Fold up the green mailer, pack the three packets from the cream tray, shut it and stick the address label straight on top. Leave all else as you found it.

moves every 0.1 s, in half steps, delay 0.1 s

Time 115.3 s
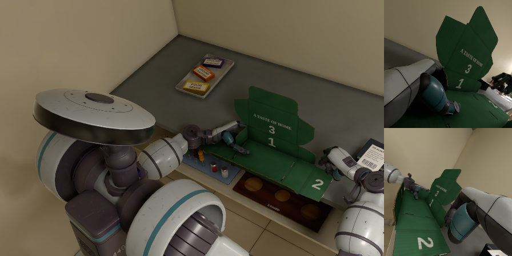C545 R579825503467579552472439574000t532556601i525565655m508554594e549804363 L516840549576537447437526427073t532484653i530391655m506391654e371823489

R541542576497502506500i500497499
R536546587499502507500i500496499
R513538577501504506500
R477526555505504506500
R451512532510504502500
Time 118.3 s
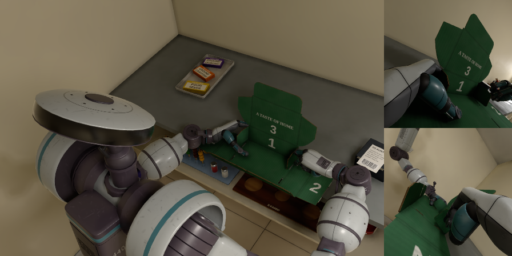C545 R560831508460569560438431539000t530555600i526559653m508554593e542810376 L517838549577535447438523425094t529498653i530383655m506384654e370823490

R545498400494484505500e536472452 Lt469511492
R526504399496484505500 Lt470512493
R501518401500488500500 Lt472513493
R468530406506492495500 Lt473514493
R445534416512496489500 Lt474514494
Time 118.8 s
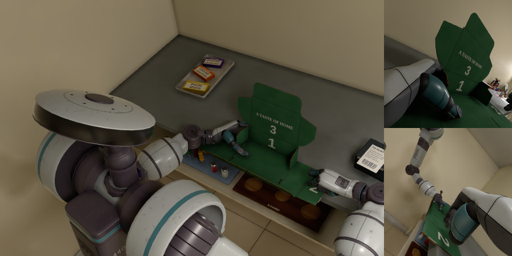C545 R562834481454569556435431532000t530555600i526559653m508554593e544808359 L517839549577535447438524425094t531498653i530383655m506384654e370823489

R432534434513496491500e453520414 Lt476514494
R433522462512498492500 Lt477515494
R439510504 Lt479515494
R450500539 Lt480516494
R471490558494498505500 Lt482516495i501501500
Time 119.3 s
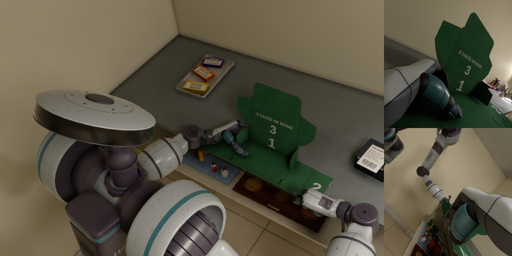C545 R548838477457568560431433527000t530555600i526559653m508554593e535812348 L517839549577536447438524426094t532498653i530383655m506384654e370823489

R494486562488500511500 Lt484515495
R517482563482500514500 Lt483515495
R527484565477500516500
R524486569477500516500
R509490570479502515500
